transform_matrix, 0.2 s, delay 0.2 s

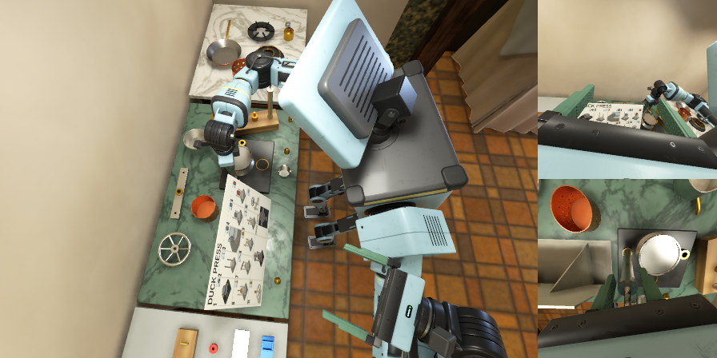R 507 -88 978, 0 0 -100, 8 -100 0, 42. L 265 332 1329, 87 -47 -15, -46 -88 8, 110. Base. Camera 390 316 1801, -3 -37 -93, -100 8 0
right matrix: 0.997 0.081 0.001 0.507 0.081 -0.997 0.000 -0.088 0.001 0.000 -1.000 0.978; gripper: 0.042
left matrix: 0.167 -0.464 0.870 0.265 0.001 -0.882 -0.471 0.332 0.986 0.080 -0.147 1.329; gripper: 0.110
base: 0.000 0.000 0.000

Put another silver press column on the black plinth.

right matrix: 0.996 0.090 0.001 0.506 0.090 -0.996 0.000 -0.087 0.001 0.000 -1.000 1.014
